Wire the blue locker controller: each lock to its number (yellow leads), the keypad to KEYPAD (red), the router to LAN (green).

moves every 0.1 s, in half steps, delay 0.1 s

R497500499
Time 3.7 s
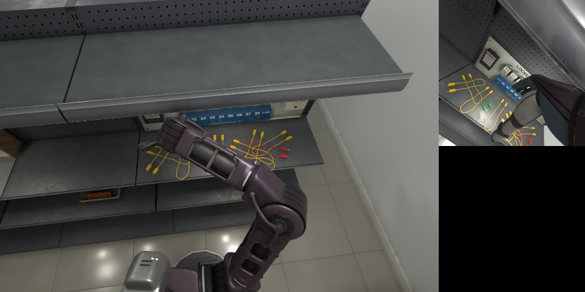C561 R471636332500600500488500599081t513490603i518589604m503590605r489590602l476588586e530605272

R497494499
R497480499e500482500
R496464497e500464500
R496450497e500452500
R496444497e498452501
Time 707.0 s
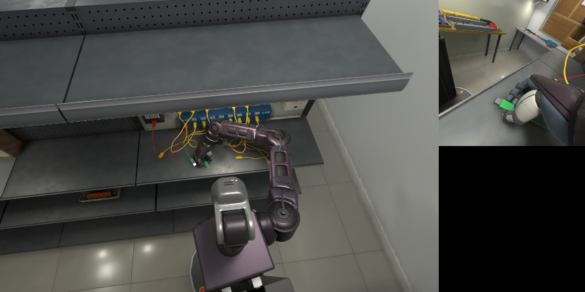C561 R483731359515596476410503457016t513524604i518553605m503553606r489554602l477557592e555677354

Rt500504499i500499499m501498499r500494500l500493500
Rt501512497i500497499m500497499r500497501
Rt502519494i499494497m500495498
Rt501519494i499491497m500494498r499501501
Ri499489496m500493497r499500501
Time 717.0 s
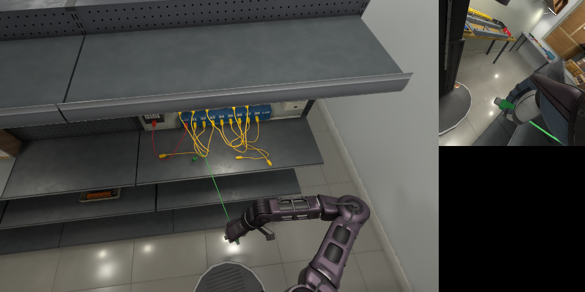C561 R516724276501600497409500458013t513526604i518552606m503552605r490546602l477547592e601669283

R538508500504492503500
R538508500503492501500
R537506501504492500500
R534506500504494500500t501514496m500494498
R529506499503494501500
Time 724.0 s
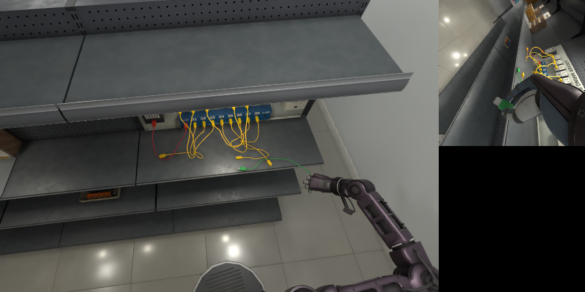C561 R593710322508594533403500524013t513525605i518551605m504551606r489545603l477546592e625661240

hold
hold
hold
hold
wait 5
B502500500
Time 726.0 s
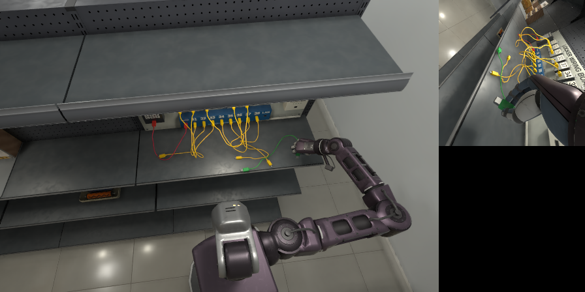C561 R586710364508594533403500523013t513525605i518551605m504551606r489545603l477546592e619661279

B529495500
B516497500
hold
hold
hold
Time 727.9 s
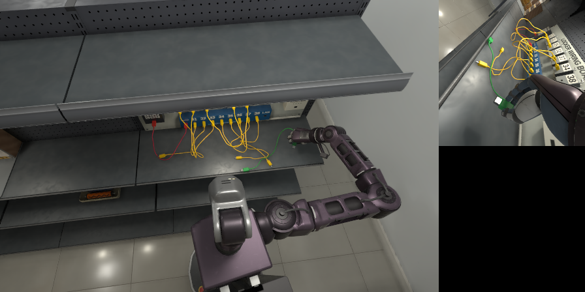C561 R585710374508594533403500523013t513525605i518551605m504551606r489545603l477546592e618661293

R497498499
R497490499e500490500
R497474499e500476500
R497460499e500462500
R497448499e500456500
R497444499e500454500
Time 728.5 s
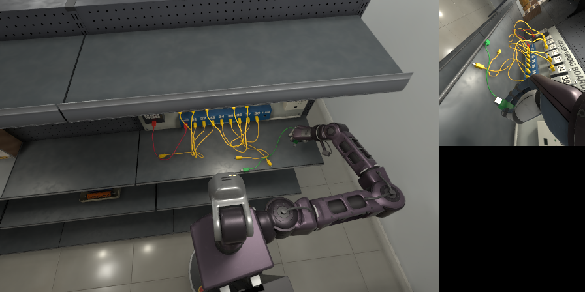C561 R585703374508594533403500523013t513525605i518551605m504551606r489545603l477546592e618654293

R498446501e500454500
R498454501e501454502
R496454500e501454502
R496454500e500452500
R497452499e500452500
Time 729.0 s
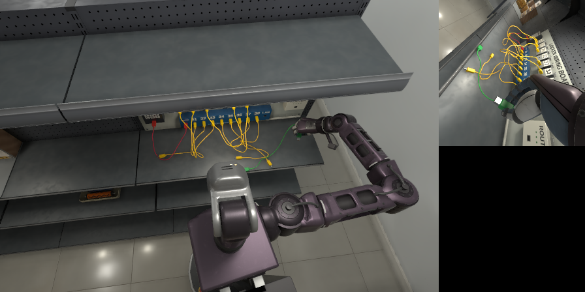C561 R585691375508594533403500523013t513525605i518551605m504551606r489545603l477546592e618645293

R497458499e500452500
R497472499e500462500
hold
hold
hold
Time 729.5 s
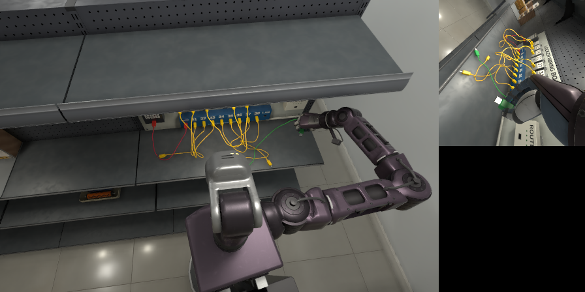C561 R585685374508594533403500523013t513525605i518551605m504551606r489545603l477546592e618635293

hold
hold
hold
hold
hold
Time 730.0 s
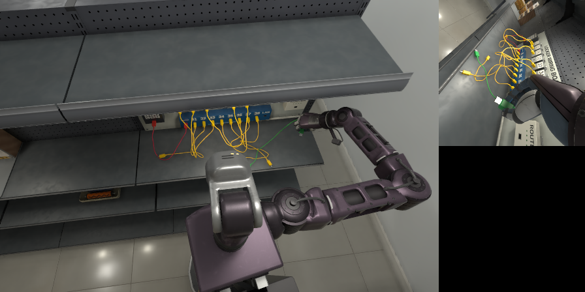C561 R585684374508594533403500523013t513525605i518551605m504551606r489545603l477546592e618635293

hold
hold
hold
hold
hold
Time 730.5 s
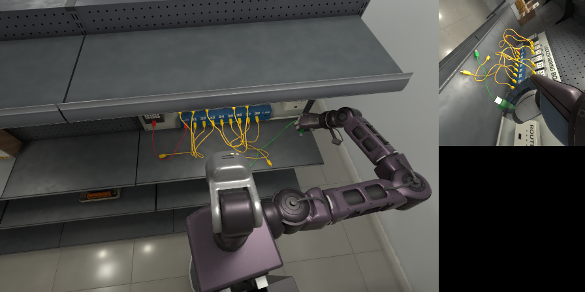C561 R585684374508594533403500523013t513525605i518551605m504551606r489545603l477546592e618635293

R500500500499506503500
R504500500500512504500
R510500497499520507500
R514500497500526509500
R517502498499534512500
R521504498498540514500
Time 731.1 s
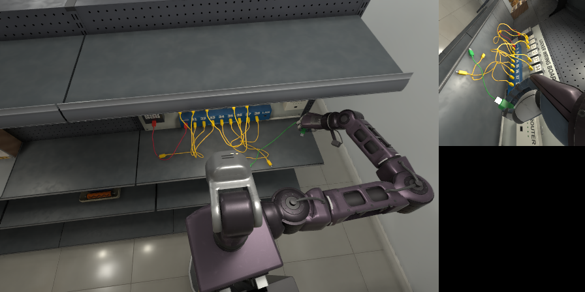C561 R588685374508594532408495538013t513525605i518551605m504551606r489545603l477546592e618634289

R522504500498544517500
R524504499498546517500
R522504500499546516500
R521504501499546516500
R517504502499544516500
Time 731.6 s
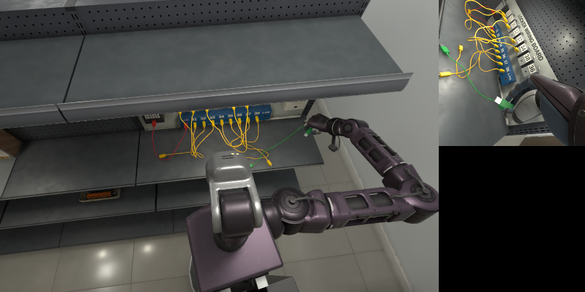C561 R594686374506596527431484570013t513525605i518551605m504551606r489545603l477546592e619632283

R518506504498544517500
R517506507498544517500
R515506508499546516500
R514508509499546516500
R512508510499546519500e501506502
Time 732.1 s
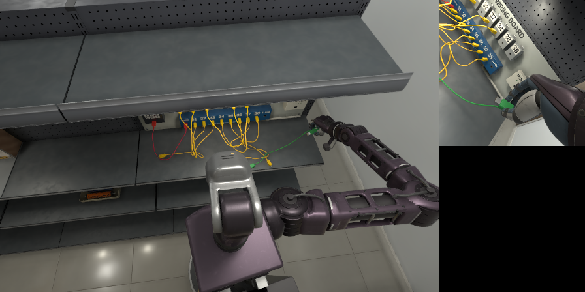C561 R599688375502597525466477591013t513525605i518551605m504551606r489545603l477546592e618627283

R508508511499546519500
R509510513499546516500
R508510516499546516500
R508510516499546516500
R507510517499546516500
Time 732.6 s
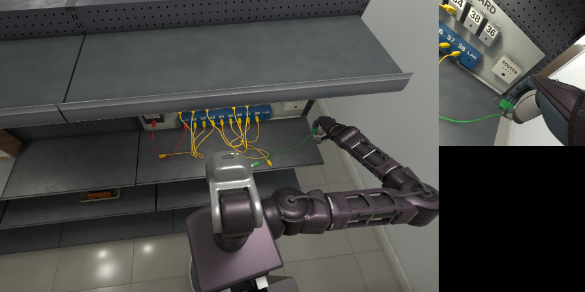C561 R602690379496597524507476597013t513525605i518551605m504551606r489545603l477546592e619633284

R505510518499546516500
R505510518498546517500
R505510518498544517500
R504510516499540516500
R503508514499534512500
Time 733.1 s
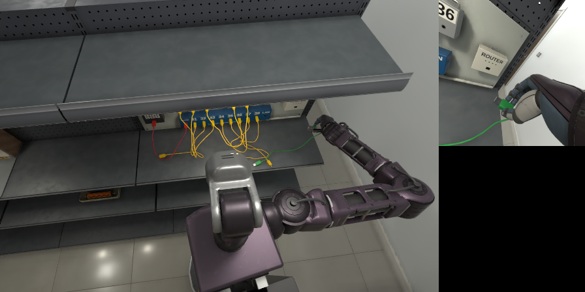C561 R604693383491597525546482587013t513525605i518551605m504551606r489545603l477546592e618636291

R503506510500526509500
R499504507499520507500
hold
hold
R497500499
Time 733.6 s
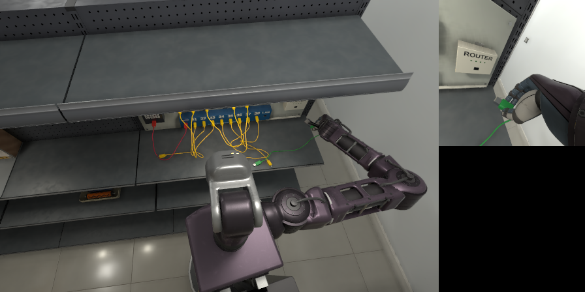C561 R605695385490596526562486577013t513525605i518551605m504551606r489545603l477546592e617637294

hold
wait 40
B501508500
B503523500
B506539500
B507549500
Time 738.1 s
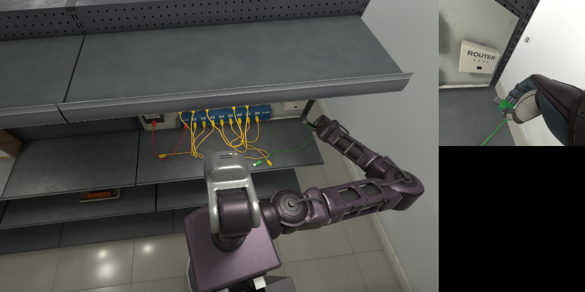C561 R598696384489596526562486577013t513525605i518551605m504551606r489545603l477546592e609637293

B507551500
B506546500
B505534499
B503517499
hold
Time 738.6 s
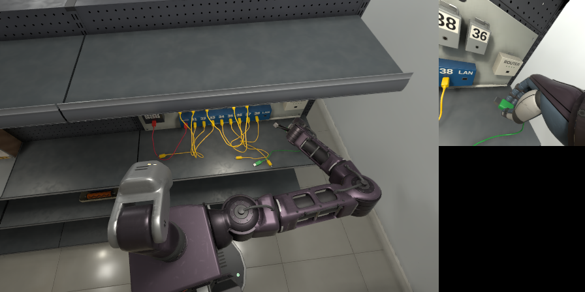C561 R574694380490596526562485577013t513525605i518551605m504551606r489545603l477546592e589637290

hold
hold
hold
hold
hold
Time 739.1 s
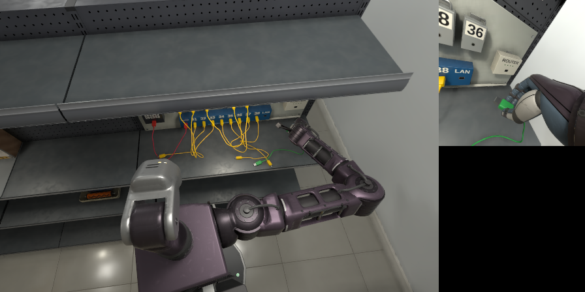C561 R577695381490596526562486577013t513525605i518551605m504551606r489545603l477546592e589637290

hold
hold
hold
hold
hold
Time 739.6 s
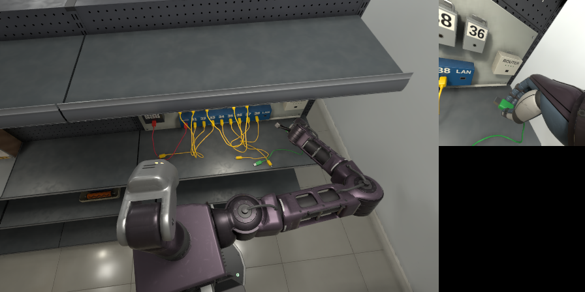C561 R577695381490596526562486577013t513525605i518551605m504551606r489545603l477546592e589637290

R499500503500506500500
R508502507499512503500
R515504512498518505500
R520506517498526505500
R524510521499534507500
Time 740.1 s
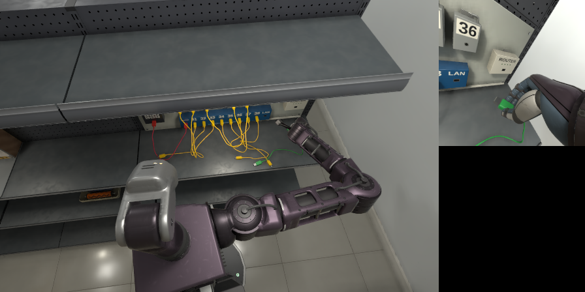C561 R580696383490596526571489569013t513525605i518551605m504551606r489545603l477546592e588637293

R528512524497540508500
R532510526497544511500
R533510528497546511500
R533512528498546510500
R532512526497544508500
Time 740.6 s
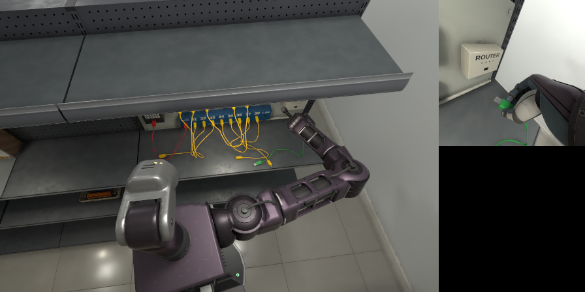C561 R588699390491596527592497538013t513525605i518551605m504551606r489545603l477546592e585638305

R528510524497538508500
R524506519499532507500
R518504513500524504500
R511502508499518503500
R505500504498510501500
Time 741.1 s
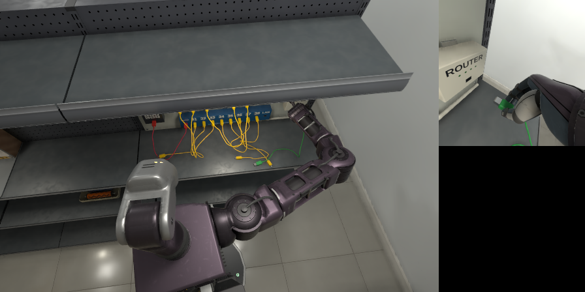C561 R594701395493596528599503514013t513525605i518551605m504551606r489545603l477546592e581639313

hold
R499500498
hold
hold
hold
R497498499
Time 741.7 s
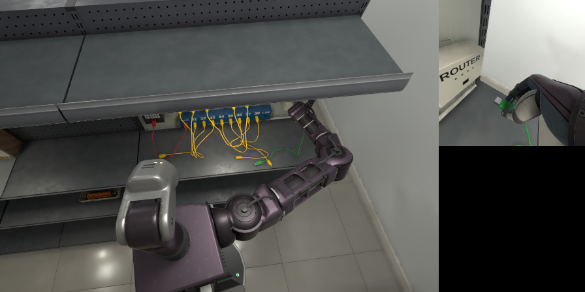C561 R595701395493596528599503511013t513525605i518551605m504551606r489545603l477546592e580639315

hold
R497496499
hold
hold
R496498497
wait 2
R497498515502500499500
R495496534503498496500
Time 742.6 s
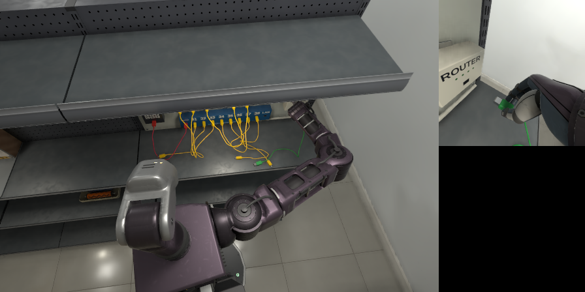C561 R595701396494596528599503511013t513525605i518551605m504551606r489545603l477546592e579639315

R494496544
R493498542501498497500
R494498537501498497500
R495498534
R495496530e474498532
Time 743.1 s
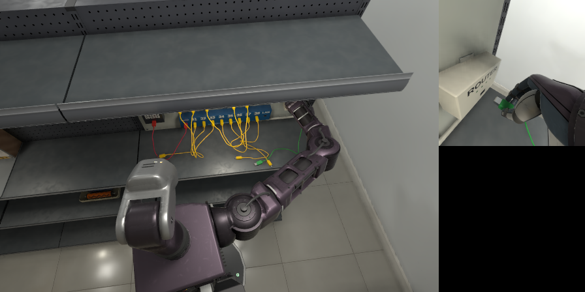C561 R594701406495596529599501513013t513525605i518551605m504551606r489545603l477546592e574641323

R493498526502500499500
R496496518
R497498511
R497498506
R497498504
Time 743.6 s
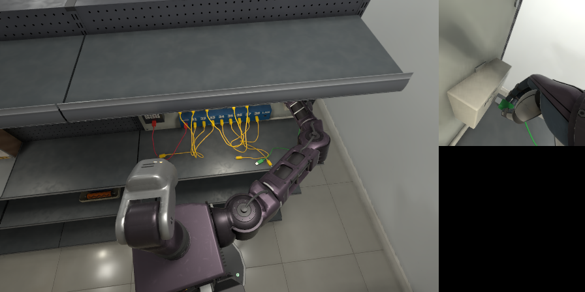C561 R593701412495596529599501513013t513525605i518551605m504551606r489545603l477546592e569641329

R497498504
R497498504
R496498505
R497498506t501518494i499490497m500493497l499499500
Rt502519493m500492497r501497499
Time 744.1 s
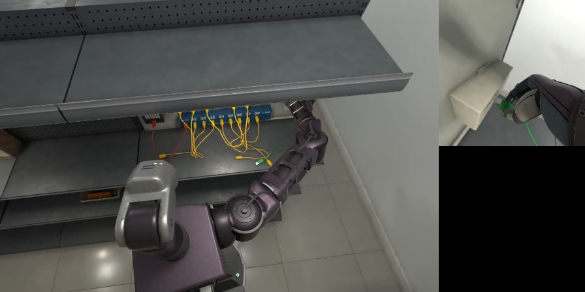C561 R593700412496596529599501513013t513525605i518551605m504551606r489544603l477546592e568641330

R495500507t502521492i499488496
hold
hold
R497500506
hold
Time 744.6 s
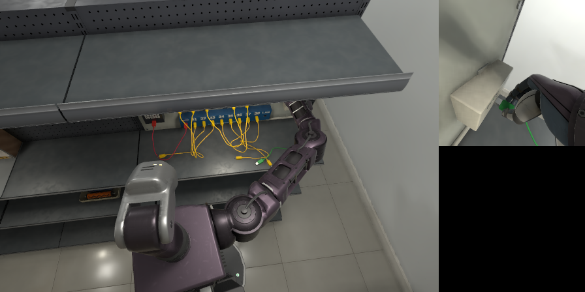C561 R593700412496596529599501513013t512525604i517550606m503550606r490544603l476545592e567641331

hold
R496498505500500504500
R496498502500500509500
R499498503499498512500
R499498503499498512500
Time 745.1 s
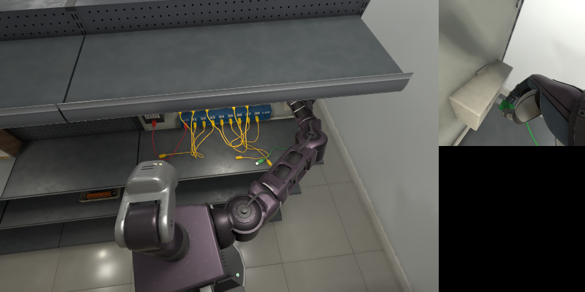C561 R593700412491595528599506513013t513525604i517550606m503550606r490544603l476545592e568641330

R499498503501500502500
R497500504503500492500
R495502503502500486500
R492504502501500484500
R490504503502500483500
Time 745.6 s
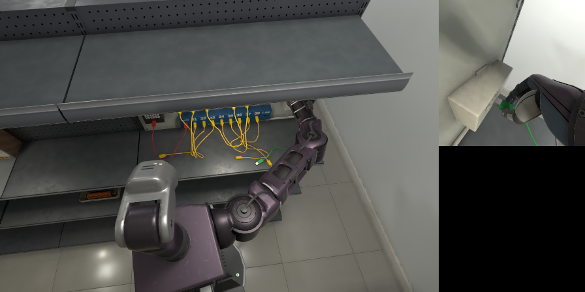C561 R593700412495596529599502514013t513525604i517550606m503550606r490544603l476545592e568641330

R490502503502500486500
R492498502502500495500
R492498502500500504500
R495496503501500511500
R497496504499500512500
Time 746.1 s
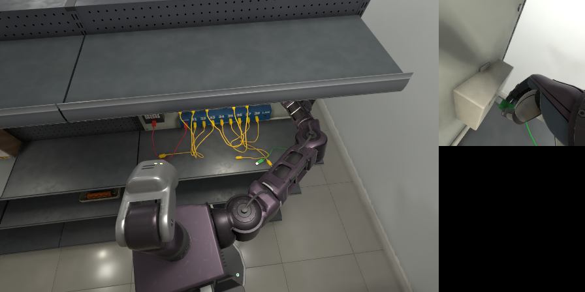C561 R593701412499596529599496513013t513525604i517551606m503550606r490543602l476545592e568642330

R498498505
R497500506
hold
hold
R496500502
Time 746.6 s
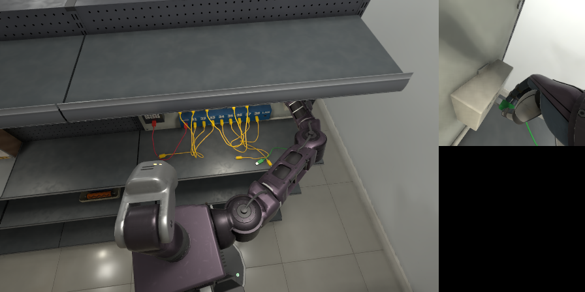C561 R593700412496596529599501513013t513525604i517551606m503550606r490543602l476545592e567642330

R496500497502496499500
R497498499505484497500
R499498503512470496500
R500498504513462495500
R499498507515460494500
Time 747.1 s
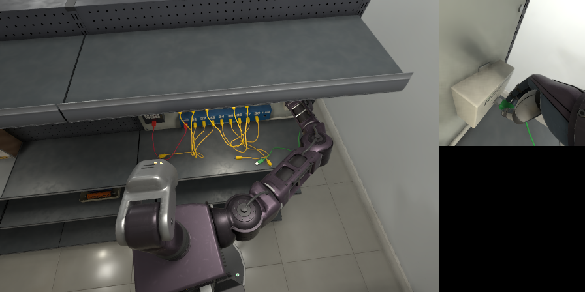C561 R594700412493594533596497529013t513525604i517551606m503550606r490543602l476545592e572641325

R497498511515460494500
R497500508513460495500t501519494i500489496r500498499
R497498506513460495500t501517495i500490497
R497496508515460494500t501519494i500489496
R496498509515460494500t501521493i499488496
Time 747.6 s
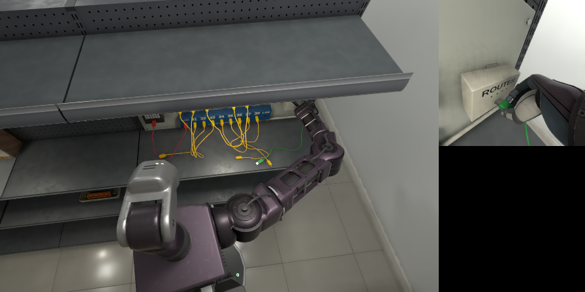C561 R595700414485591540582489556013t514525605i518551606m503549606r490542602l476545592e576642320

R495500512513460495500t501522492i499487495m500493497
R494502510512466496500t501522492
R492502511510474497500m501493497
R491504509507478496500i500491497
R493504513507478496500
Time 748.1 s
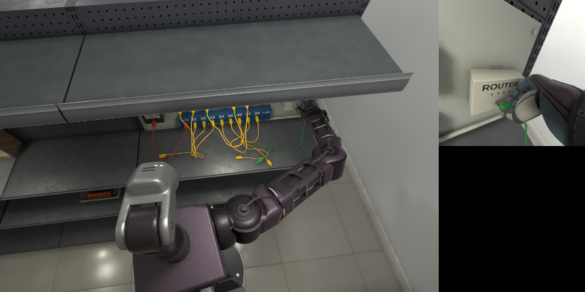C561 R595700415476587543562479576011t513526605i517549605m503550606r490541601l476545592e578643318

R493504513507478496500
R490502512507478496500i500490496l500499500
R489502510507476496500
R491502514510472497500
R491500518513466495500
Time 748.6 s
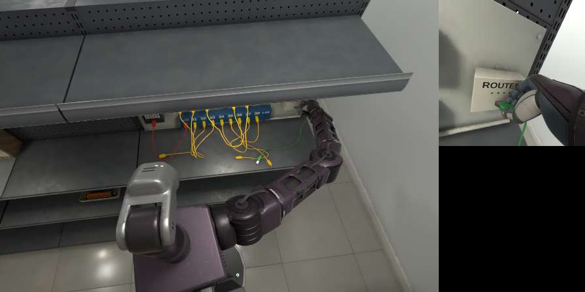C561 R596700416471585544545472585010t514526605i518547605m503549606r490542602l477544592e576650318

R491500518513466495500
R491502518509472495500
R487504518505482497500e431506574
R482502518502488499500e450494551
R480502517e480494522
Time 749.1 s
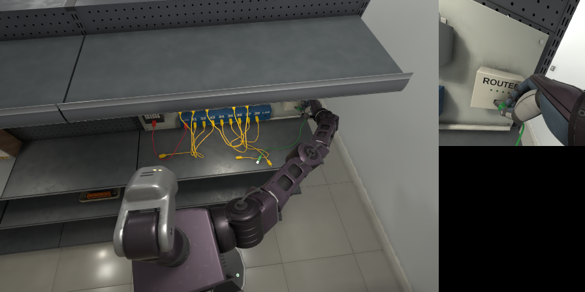C561 R597700416466582545529463588006t516525605i518541602m503546607r490541601l477544592e566657328

hold
hold
hold
R478500514496496500500e539506457
R465494507e568504419
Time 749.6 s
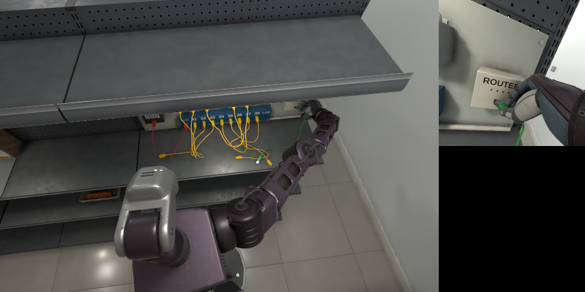C561 R597700416466582545529463588006t516525605i518541602m503546607r490541601l477544592e566657328

R455488501
R451486496
R448486495
R447484494
R450486495
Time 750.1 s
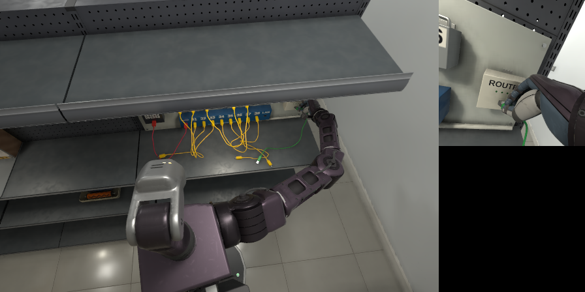C561 R594698414466583544529465589003t515531604i518540602m502551607r489544602l477544592e578654314

hold
Ri499496499m500494498r500498499
Rl500499500
hold
R500500500500498500500t499513495i500494498
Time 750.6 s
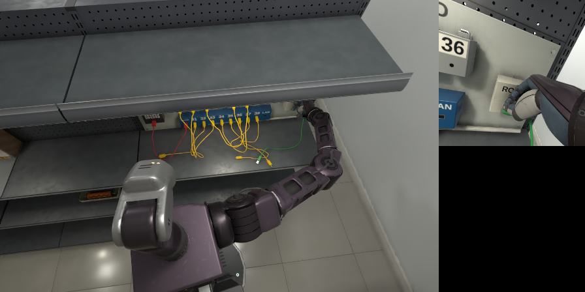C561 R589697414464583543527465590000t516535602i517543604m503545605r490540601l476543592e578653313

hold
Rm501495498l500499500
Rt499514494i499493497
hold
hold
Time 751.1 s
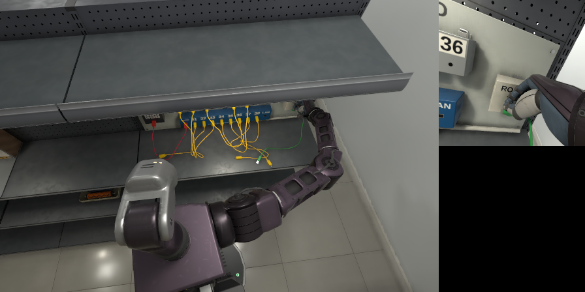C561 R588697414464583543526465590000t516535603i517544604m504545605r490540601l477542592e579653313

R499502494
R498506488
R501512481
R503518476e505512479
R504524469e508520476
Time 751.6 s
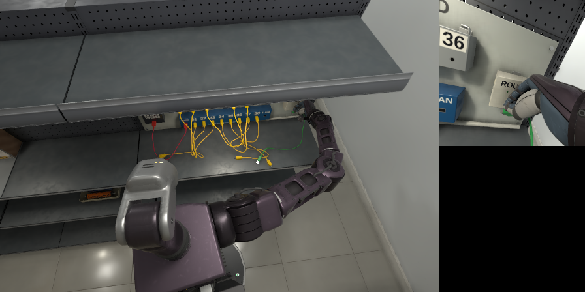C561 R589700411464583543526465590000t516535603i516544604m504545605r490540601l477542592e580654310

R504532464e508522471
R504536464e504526473
R504538464e500532475
R503540467e497536477
R504542469e493540479
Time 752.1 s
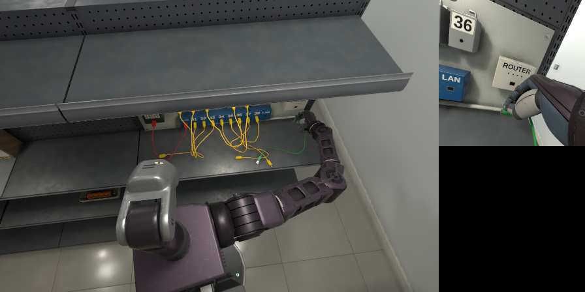C561 R591709403464583543526465590000t516535603i516544604m504545605r490540601l477542592e581660303

R503544471e491542482
R503544471e486544482
R503544471m500495498e484544486
R505544470
R508542471
